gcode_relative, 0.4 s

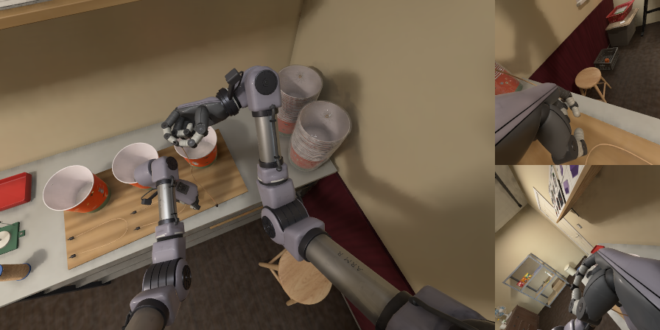R 468 79 479, -80 57 -20, 60 79 -13, 0, tips 17 37 109, 22 55 111, 5 45 62, -12 43 56, -28 40 51. L 464 164 65, -3 13 -99, 46 88 10, 9, tips 15 -29 109, 22 -64 110, 5 -43 75, -11 -40 66, -27 -38 60. Base. Camera 219 -15 859, 41 -10 -91, -24 -97 0

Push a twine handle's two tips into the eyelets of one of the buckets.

T1 G91 G1 X0.3 Y0.4 Z0.0 A0.0 B0.0 C0.0 S0.2
T1 M100 (thumb) -1.1 -0.1 0.9
T1 M100 (index) -1.0 0.0 -1.0
T2 G91 G1 X0.0 Y0.0 Z0.0 A0.0 B0.0 C0.0 S9.8
